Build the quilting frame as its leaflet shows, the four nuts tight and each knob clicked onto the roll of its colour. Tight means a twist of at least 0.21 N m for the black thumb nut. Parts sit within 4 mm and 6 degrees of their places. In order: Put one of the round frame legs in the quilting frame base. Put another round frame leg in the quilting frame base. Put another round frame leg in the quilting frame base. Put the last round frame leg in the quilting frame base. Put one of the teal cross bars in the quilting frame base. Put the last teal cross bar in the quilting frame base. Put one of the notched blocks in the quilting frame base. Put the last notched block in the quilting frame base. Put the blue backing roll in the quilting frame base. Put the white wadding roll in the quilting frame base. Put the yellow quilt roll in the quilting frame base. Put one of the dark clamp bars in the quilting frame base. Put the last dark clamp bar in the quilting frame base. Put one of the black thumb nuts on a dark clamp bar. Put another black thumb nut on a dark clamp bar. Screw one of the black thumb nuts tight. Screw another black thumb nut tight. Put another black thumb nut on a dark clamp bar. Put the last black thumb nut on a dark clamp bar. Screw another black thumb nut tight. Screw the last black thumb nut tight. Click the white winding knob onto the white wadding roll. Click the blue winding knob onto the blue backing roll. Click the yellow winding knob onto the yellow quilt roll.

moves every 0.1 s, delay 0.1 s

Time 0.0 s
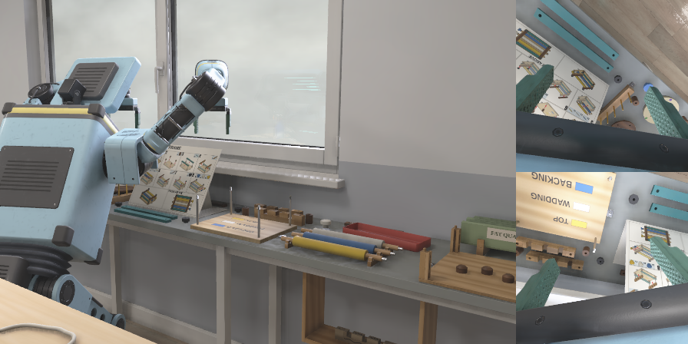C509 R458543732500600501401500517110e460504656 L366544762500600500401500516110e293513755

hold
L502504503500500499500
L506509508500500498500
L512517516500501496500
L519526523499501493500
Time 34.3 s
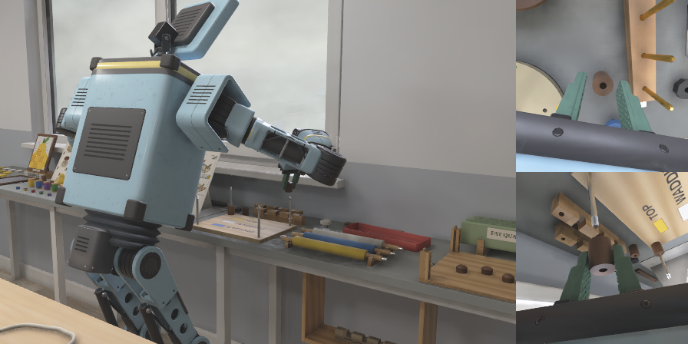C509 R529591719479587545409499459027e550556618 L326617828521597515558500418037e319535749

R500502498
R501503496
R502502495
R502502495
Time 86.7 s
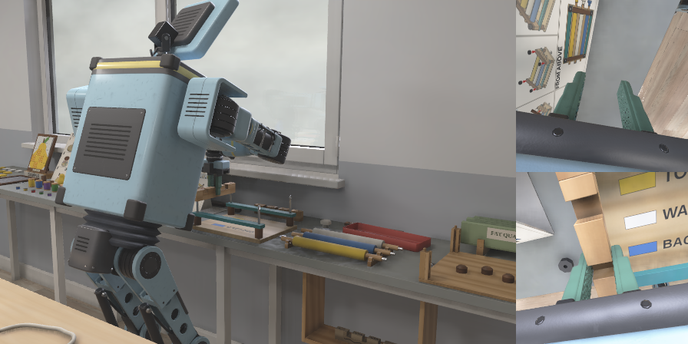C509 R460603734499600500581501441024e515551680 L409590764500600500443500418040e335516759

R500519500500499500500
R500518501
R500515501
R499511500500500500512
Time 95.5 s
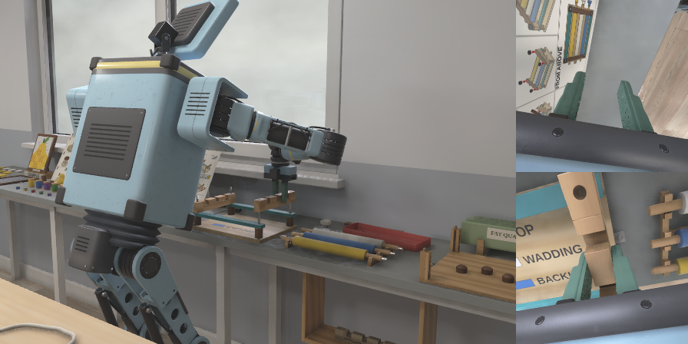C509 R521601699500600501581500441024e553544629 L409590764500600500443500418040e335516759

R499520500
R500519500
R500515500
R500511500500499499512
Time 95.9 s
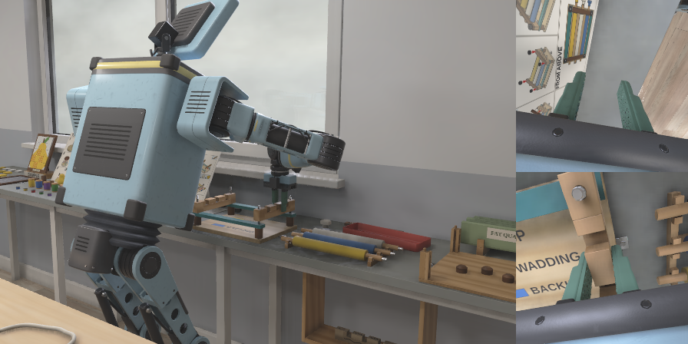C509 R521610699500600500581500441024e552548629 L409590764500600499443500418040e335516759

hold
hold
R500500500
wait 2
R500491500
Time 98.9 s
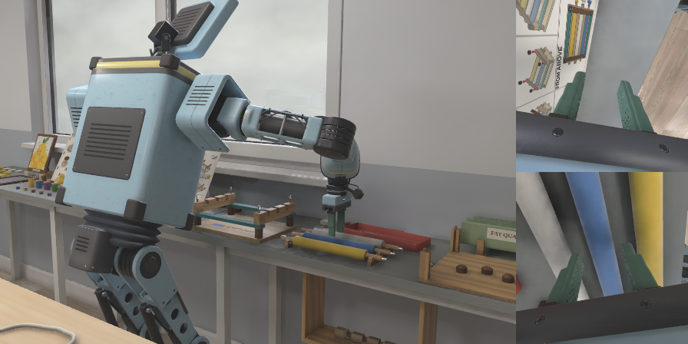C509 R566619652500600499441500419048e551533583 L409590764500600499443500418040e335516759

R503518499
R500516499
R500512499
R500507500
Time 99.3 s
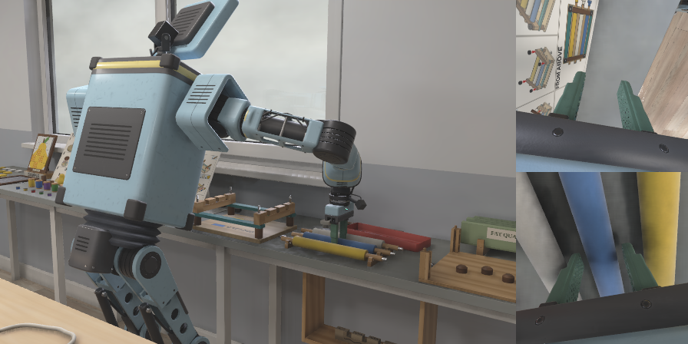C509 R567625652500600500441500419048e551536585 L409590764500600499443500418040e335516759

hold
hold
R500500500500500500460
R500500500500500500460
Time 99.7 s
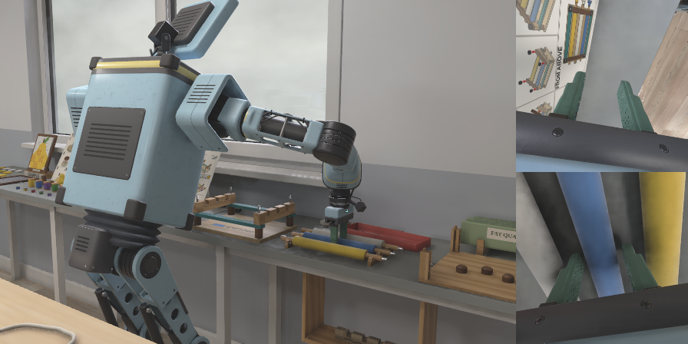C509 R567626652500600500441500419044e551536585 L409590764500600500443500418040e335516759

R500500500500500500460
R500500500501500500467
hold
R500500500500500500500
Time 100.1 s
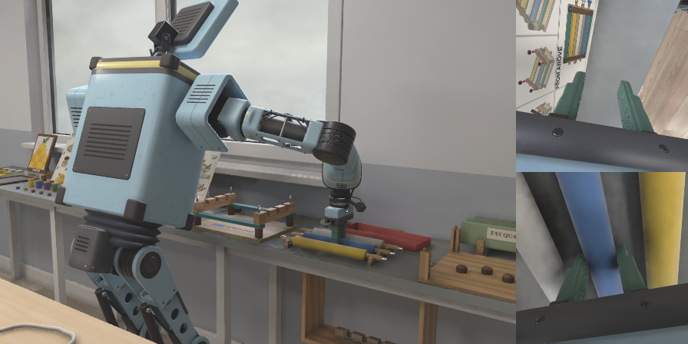C509 R567626652501600500441500419033e551536585 L409590764500600499443500418040e335516759

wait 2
R500491500
R500479500
R500464500
R499453501
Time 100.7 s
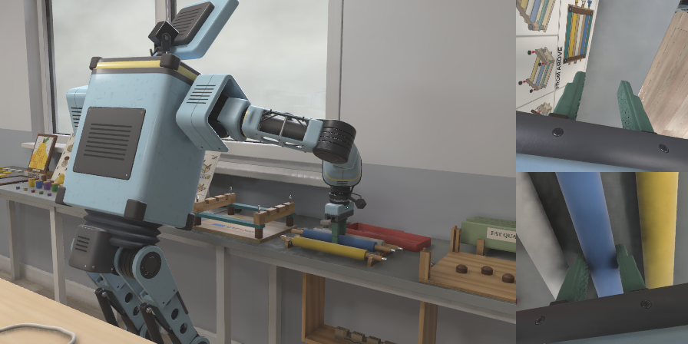C509 R567620652500600500441500419033e551533582 L409590764500600499443500418040e335516759

R493446505
R483447510
R467462519
R453480528
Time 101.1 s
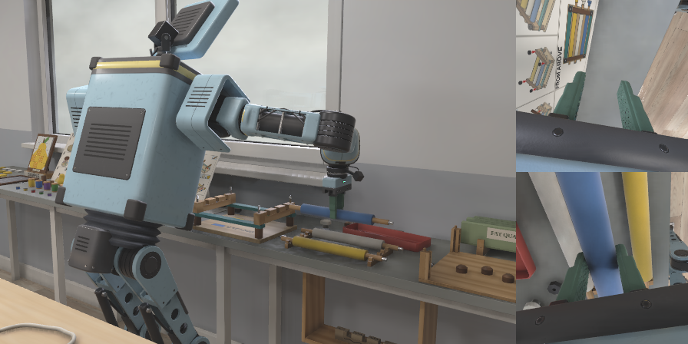C509 R562598655501600500441501419033e551528581 L409590764500600500443500418040e335516759

R447492532e510512529
R446497533
R445500532
R445500532
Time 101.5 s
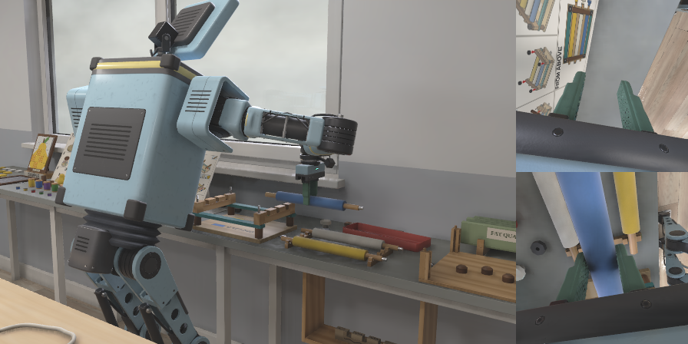C509 R541594667500600500441500419033e554533591 L409590764500600499443500418040e335516759

R445500532
R445500533
R445500533e493519561
R445499532e488516562
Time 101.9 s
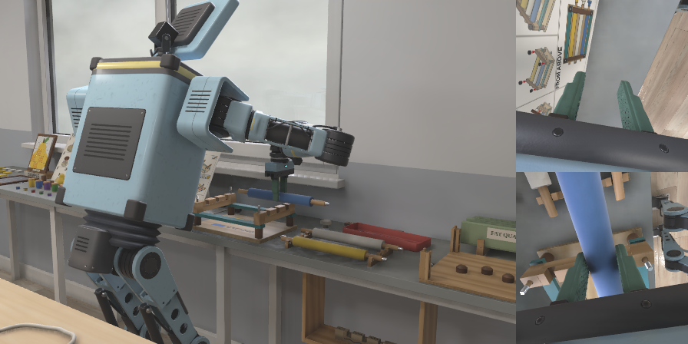C509 R514595683500600500441500419033e554545621 L409590764500600500443500418040e335516759

R445500532e482516562
R446501532501500500500
R452504528
R460508523
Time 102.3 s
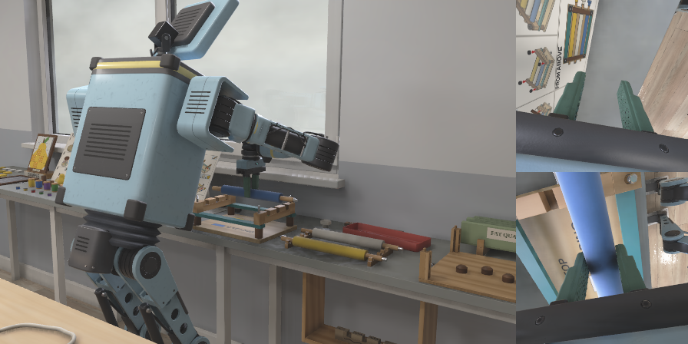C509 R493595695500600500441500419033e547550642 L409590764500600499443500418040e335516759

R474512515
R488513507
R497509502
R499503500
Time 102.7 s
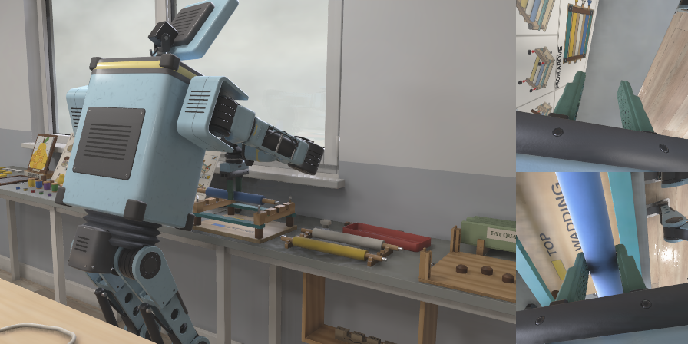C509 R480600702500600500441500419033e539555653 L409590764500600499443500418040e335516759

hold
hold
R500502499
R500506499
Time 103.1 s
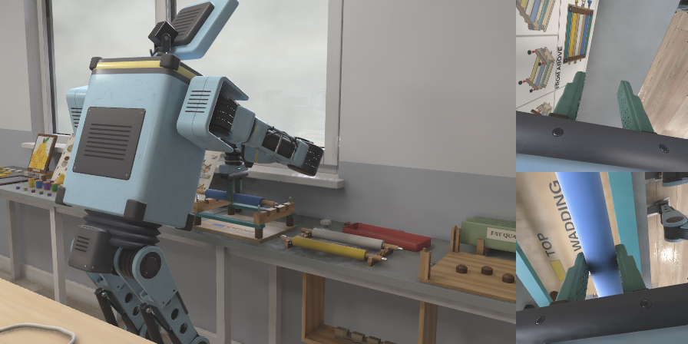C509 R480601702500600500441500419033e539556653 L409590764500600500443500418040e335516759

R500508499499499500500
R500509500
R499509501500500500500
R499508500
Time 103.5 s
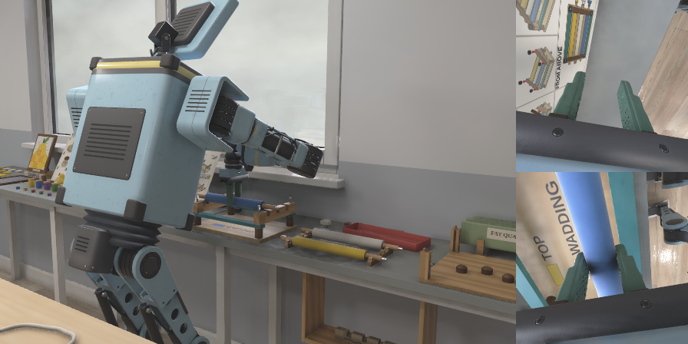C509 R480605702500600500442500419033e538557653 L409590764500600499443500418040e335516759

R500505500
hold
hold
hold
R500503499
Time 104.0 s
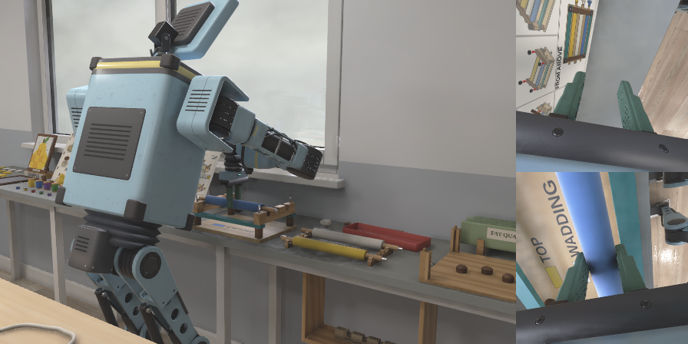C509 R480606702500600500442500419033e538558652 L409590764500600499443500418040e335516759

R500506499
R500507500
R500506500500500500512
hold
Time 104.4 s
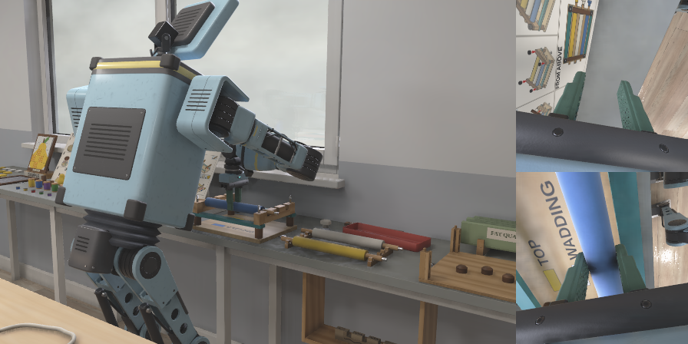C509 R480609702500600500442500419038e538559652 L409590764500600499443500418040e335516759

R500501500
hold
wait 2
R501490500
R503480499500500500503
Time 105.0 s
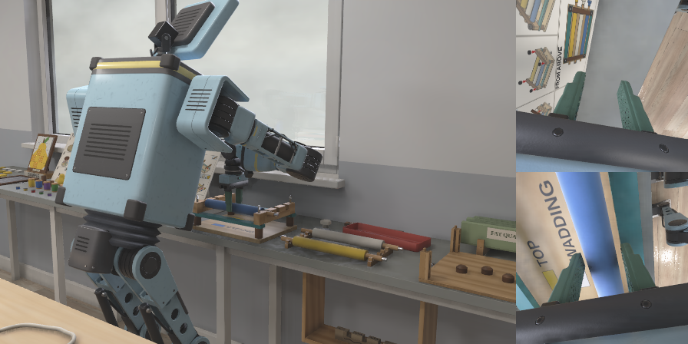C509 R480607702500600499441499419045e538559652 L409590764500600499443500418040e335516759

R514471495
R527468489
R543476483
R555489478e528480451
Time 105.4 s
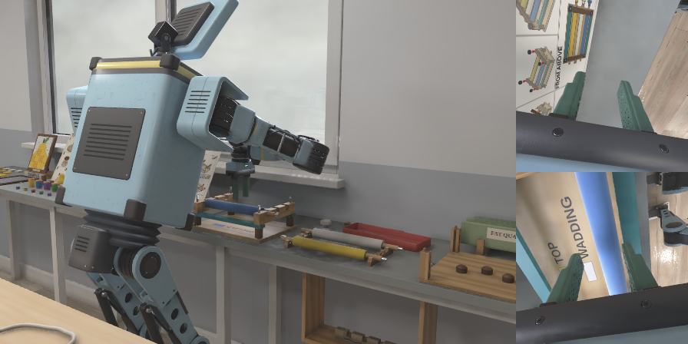C509 R491595698500600500441500419048e546551644 L409590764500600499443500418040e335516759

R560497476e525481444
R560500476e519482443
R560501476500501500500
R560500477
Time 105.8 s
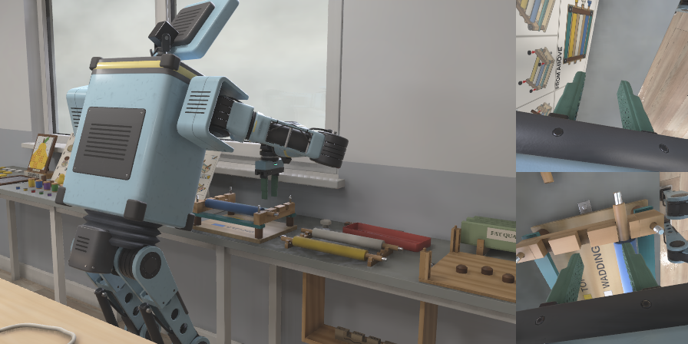C509 R518595687500600500441500419048e555543619 L409590764500600499443500418040e335516759

R560500476
R560500476
R560500476
R560501477
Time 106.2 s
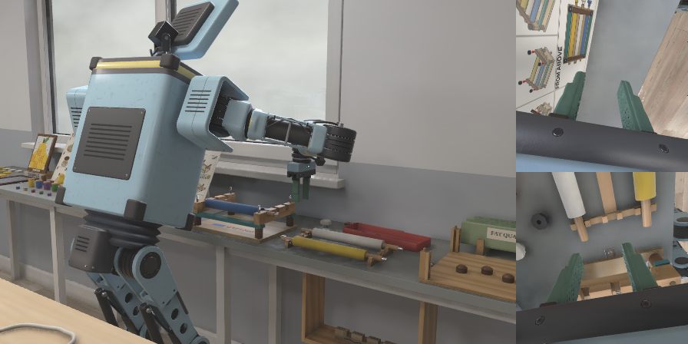C509 R545595677500600500441500419048e555537600 L409590764500600499443500418040e335516759

R558507477
R555515479500500500500
R540528485
R523538491
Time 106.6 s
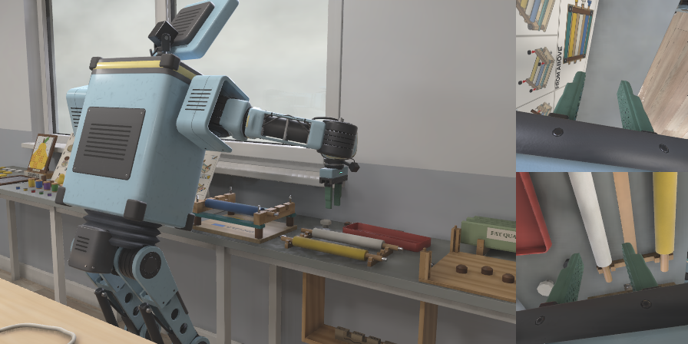C509 R568601668499600500441500419048e554535593 L409590764500600500443500418040e335516759

R509534496e500506504
R502523499
R500510501
R499504500
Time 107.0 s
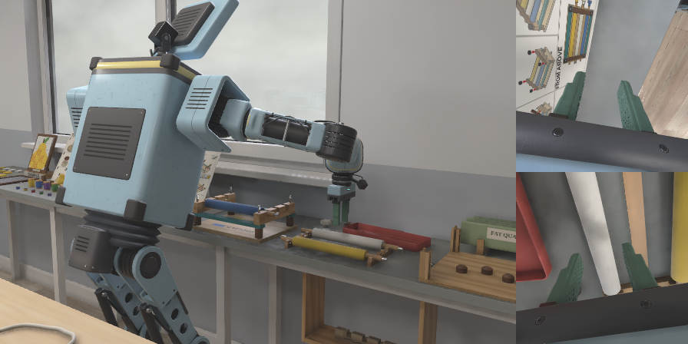C509 R570612667500600500441500419048e554537594 L409590764500600499443500418040e335516759

hold
hold
R505505498
R510511496
R512516495500499500500
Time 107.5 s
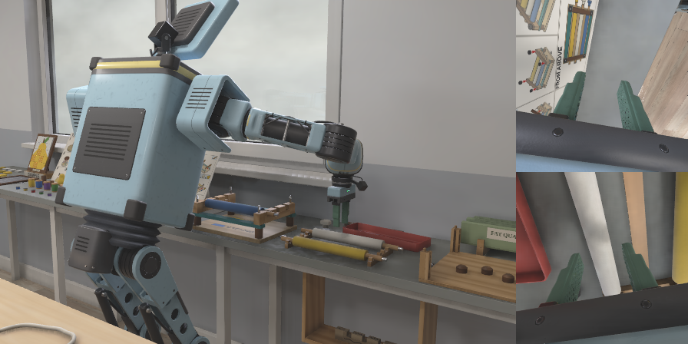C509 R572614666500600500441500419048e554538594 L409590764500600499443500418040e335516759

R512518495
R508519497
R503517499
R500515500
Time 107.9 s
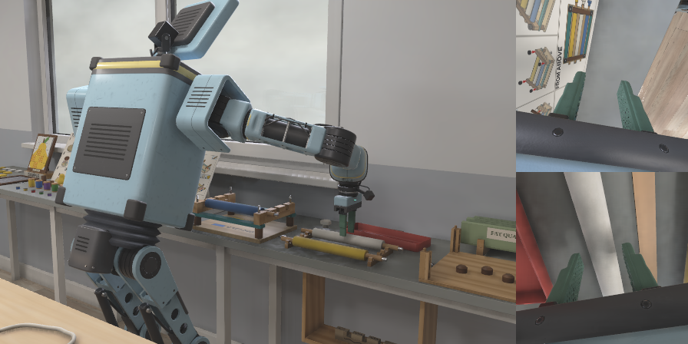C509 R576622665500600500442500419048e554541596 L409590764500600499443500418040e335516759

R500512500
R500507500
hold
hold
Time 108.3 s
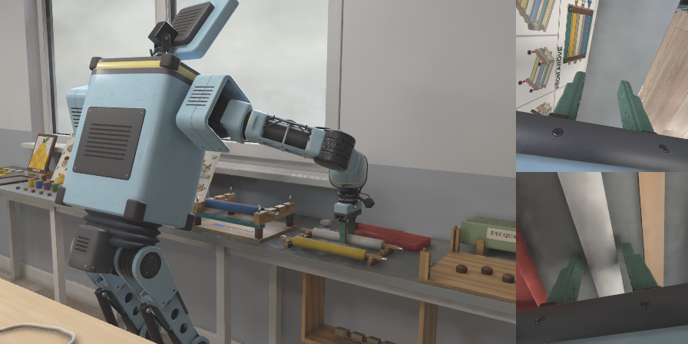C509 R576626665500600500442500419048e553542597 L409590764500600499443500418040e335516759

R500500500500500500460
R500500500500500500460
R500500500500500500460
hold
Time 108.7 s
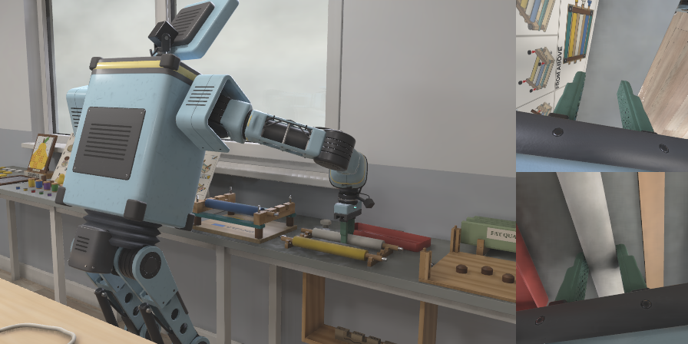C509 R576626664500600500442500419033e553542597 L409590764500600500443500418040e335516759

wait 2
R500491501
R500480501
R500465500
R499453500
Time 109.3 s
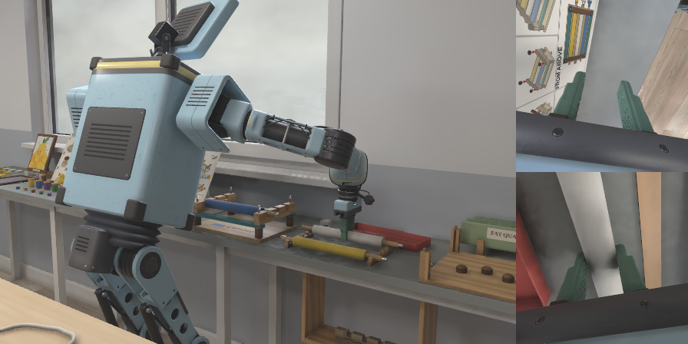C509 R576620665500600500442500419033e554539594 L409590764500600499443500418040e335516759

R492447505
R482448511
R466462519
R453480527e504500518
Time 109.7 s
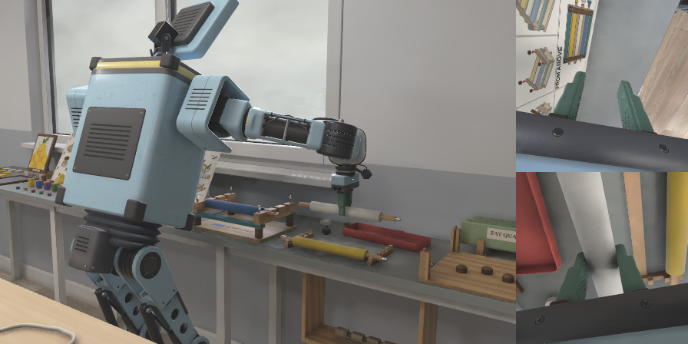C509 R570598668501600501441501419033e554534593 L409590764500600500443500418040e335516759

R446494531e505505527
R445498532
R445500531
R445499532
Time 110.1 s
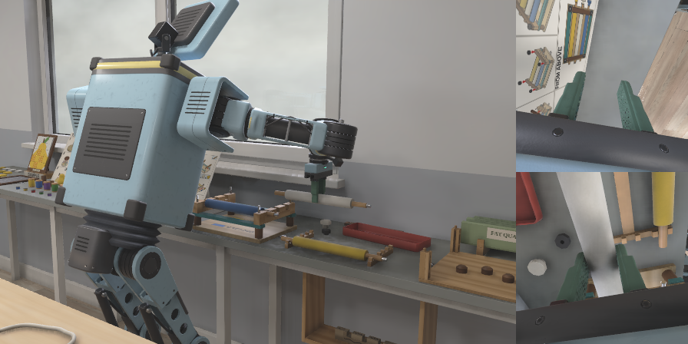C509 R550595679500600500441500419033e556536603 L409590764500600499443500418040e335516759

R444500531
R445500531
R445500531
R445500532e486511553
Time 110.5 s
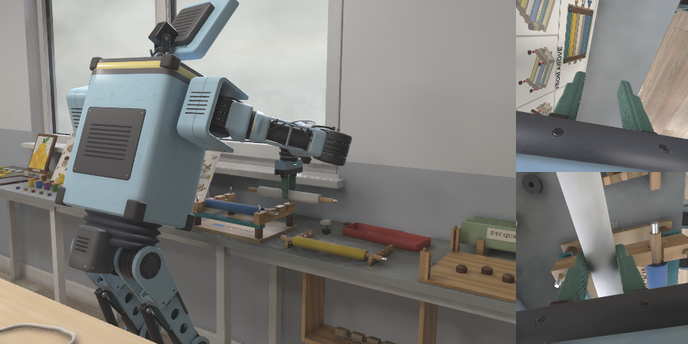C509 R522595695500600500441500419033e553545628 L409590764500600500443500418040e335516759

R445500532e482509553
R447501531e478509552
R452504527
R459508522
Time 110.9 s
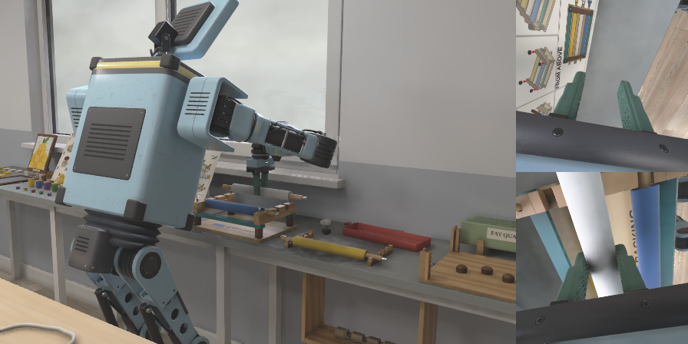C509 R498596709500600500442500419033e544549650 L409590764500600499443500418040e335516759

R474511514
R488513507
R496508502
hold
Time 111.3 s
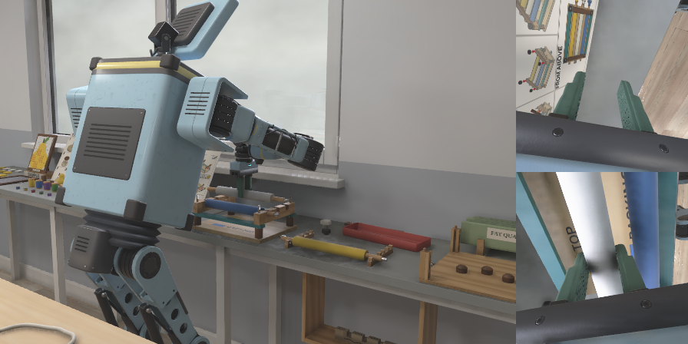C509 R488600714500600500442499419033e539553656 L409590764500600499443500418040e335516759

R500500500
hold
hold
R501502501
R501504501
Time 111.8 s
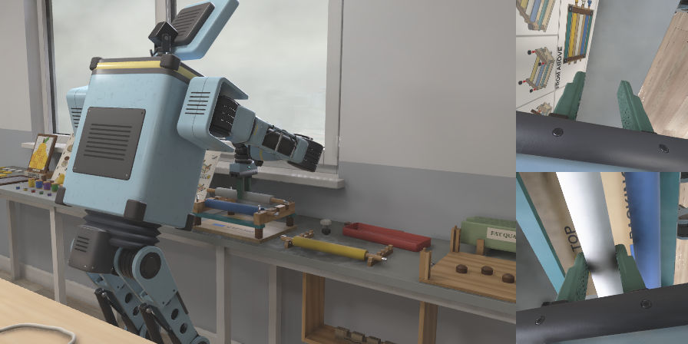C509 R488601714499600500442500419033e539553656 L409590764500600500443500418040e335516759

R501507500
R500509500
R500509500
R500508500
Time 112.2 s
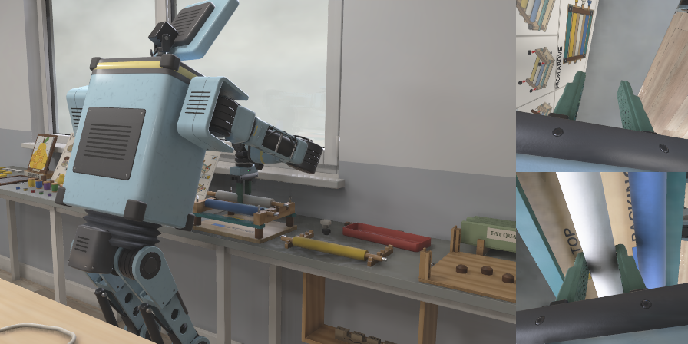C509 R488604714499600500441499419033e538554656 L409590764500600499443500418040e335516759

R500505500
hold
hold
R500503500
R500505499499500500500
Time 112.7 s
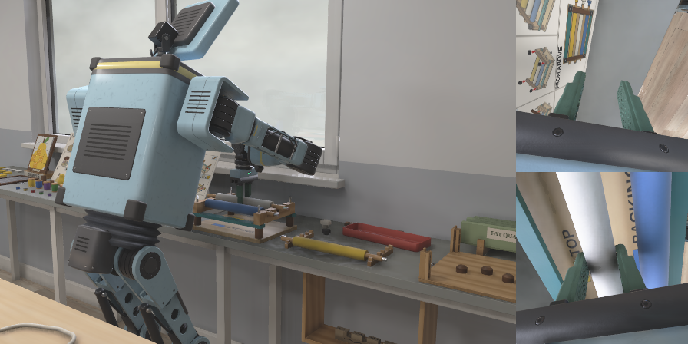C509 R488606714499600500442500419033e538555655 L409590764500600499443500418040e335516759

R500506500
R500506500500500500512
R500504500
hold
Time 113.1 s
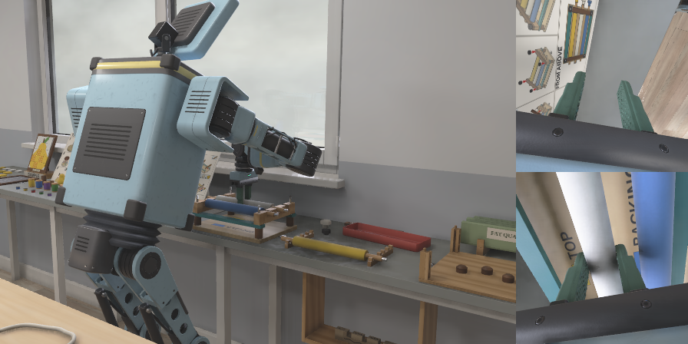C509 R488609714499600499442499419044e538556655 L409590764500600499443500418040e335516759

hold
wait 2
R500491499
R502480497500500500503
R510471489
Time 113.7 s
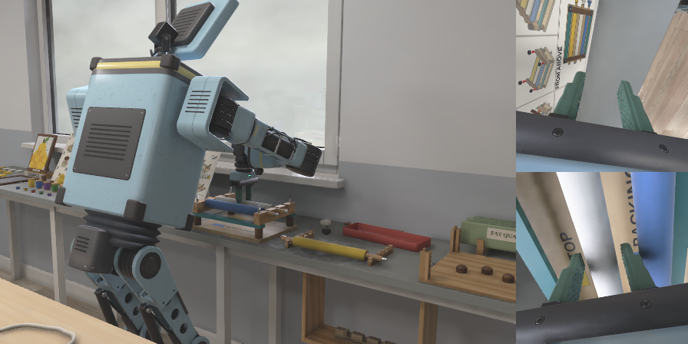C509 R489606714500600500442499419045e538555655 L409590764500600499443500418040e335516759

R519468478
R530477466
R538490456
R542497451e525486439
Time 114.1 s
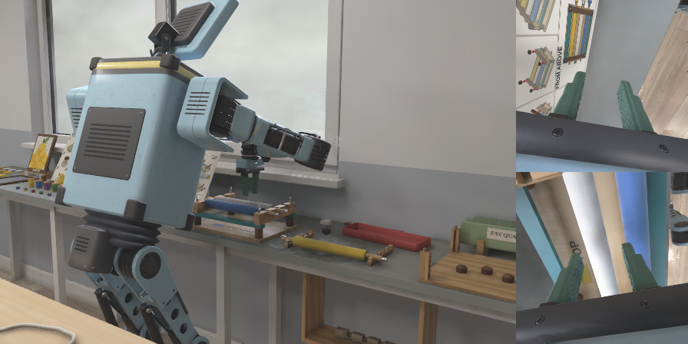C509 R499595702500600500442500419048e549549639 L409590764500600499443500418040e335516759

R542499451e520483435
R542500452e514482433
R542500451
R542500451
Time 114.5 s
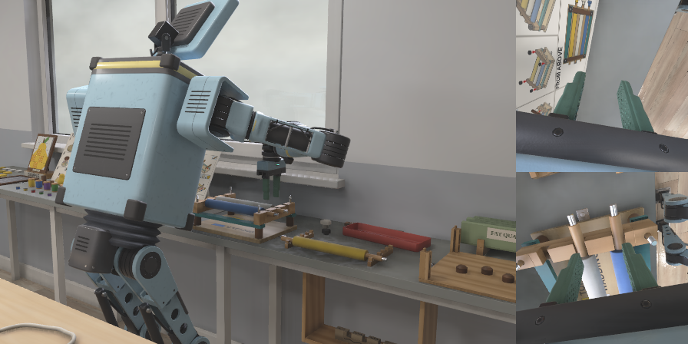C509 R518595681500600500442500419048e555541610 L409590764500600499443500418040e335516759

R542500452
R542500452
R542501452
R541507453500501500500
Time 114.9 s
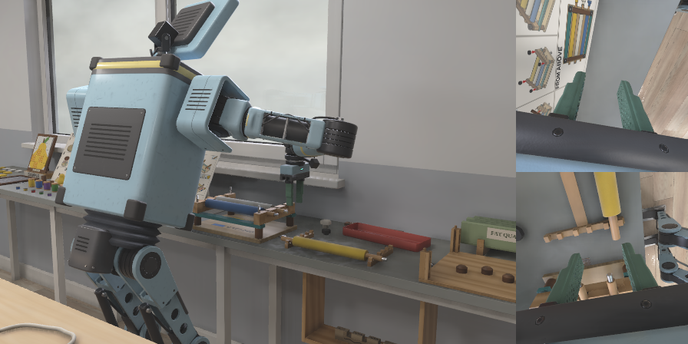C509 R537595659500600500442500419048e551529582 L409590764500600499443500418040e335516759

R538515456
R528528468
R516537482
R507533492
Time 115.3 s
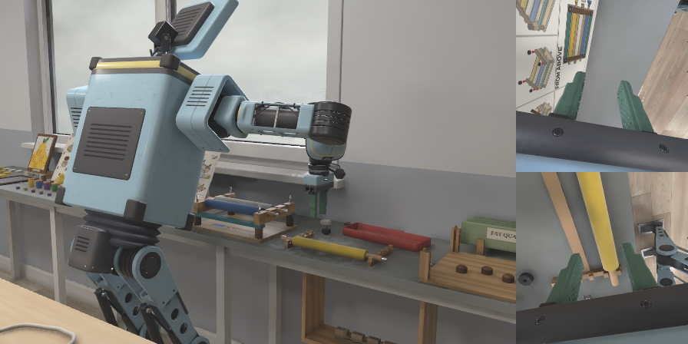C509 R551604643500600500441500419048e547523571 L409590764500600500443500418040e335516759

R502522498
R500511500
hold
hold
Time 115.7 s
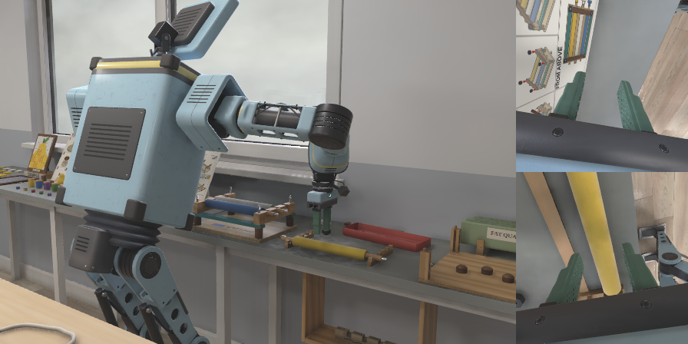C509 R552612642500600500441500419048e547525572 L409590764500600499443500418040e335516759

hold
hold
R505505498
R510511496
R513516494
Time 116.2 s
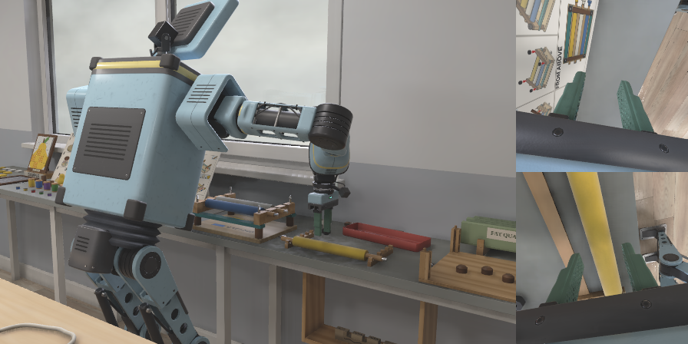C509 R554614641500600500441500419048e547525572 L409590764500600499443500418040e335516759

R513518494500499500500
R508518495
R503517498
R501516500
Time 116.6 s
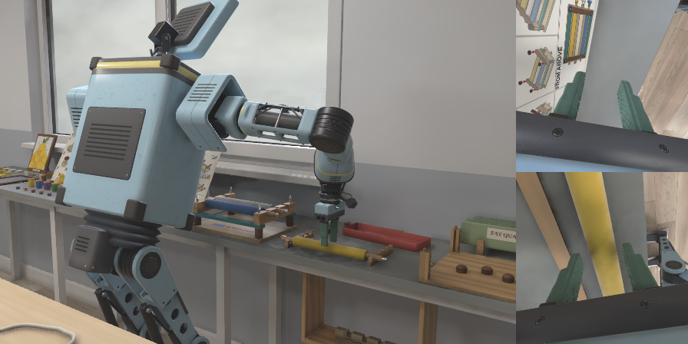C509 R558622639500600500442500419048e548528574 L409590764500600499443500418040e335516759

R500513500
R500507500
hold
R500500500
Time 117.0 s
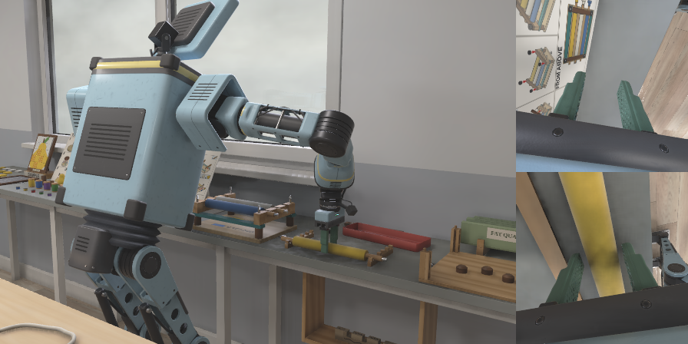C509 R558626639500600500442500419048e548529575 L409590764500600499443500418040e335516759

R500500500500500499460
R500500500500500499460
R500500500500500500460
R500500500500500501467
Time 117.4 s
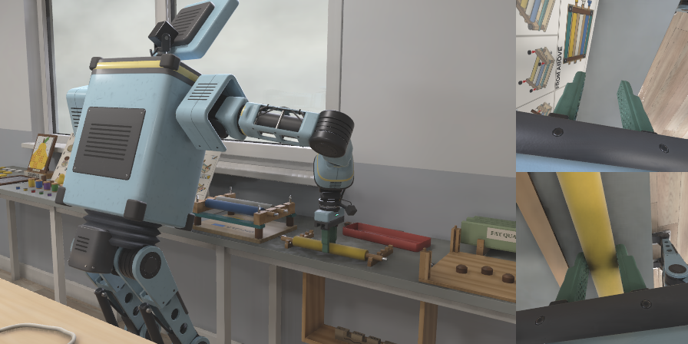C509 R558626639501600500442500419033e548529575 L409590764500600499443500418040e335516759

hold
hold
R500492500501500500500
R500481500
